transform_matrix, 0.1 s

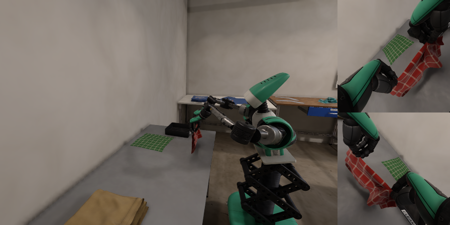R 529 -84 198, 4 2 -100, 96 26 4, 0, tips 14 46 122, 17 59 126, 4 51 124, -13 49 122, -28 51 109. L 535 82 198, 1 1 -100, -95 31 -1, 0, tips 15 -46 122, 19 -57 125, 4 -53 124, -12 -51 122, -27 -52 110. Base. Camera 447 1224 681, 23 -93 -29, -97 -24 -1
right matrix: -0.265 0.964 0.037 0.529 0.964 0.264 0.019 -0.084 0.009 0.041 -0.999 0.198; gripper: 0.000; thumb: 0.014 0.046 0.122; index: 0.017 0.059 0.126; middle: 0.004 0.051 0.124; ring: -0.013 0.049 0.122; little: -0.028 0.051 0.109
left matrix: -0.309 -0.951 0.009 0.535 -0.951 0.309 0.006 0.082 -0.009 -0.007 -1.000 0.198; gripper: 0.000; thumb: 0.015 -0.046 0.122; index: 0.019 -0.057 0.125; middle: 0.004 -0.053 0.124; ring: -0.012 -0.051 0.122; little: -0.027 -0.052 0.110
base: 0.000 0.000 0.000

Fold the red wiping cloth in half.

right matrix: -0.290 0.957 0.027 0.514 0.957 0.289 0.021 -0.083 0.013 0.032 -0.999 0.191; thumb: 0.019 0.071 0.108; index: 0.020 0.037 0.117; middle: 0.005 0.045 0.121; ring: -0.013 0.050 0.122; little: -0.028 0.052 0.109
left matrix: -0.292 -0.956 0.000 0.516 -0.956 0.292 0.007 0.083 -0.007 0.002 -1.000 0.190; thumb: 0.020 -0.070 0.109; index: 0.020 -0.040 0.118; middle: 0.004 -0.048 0.121
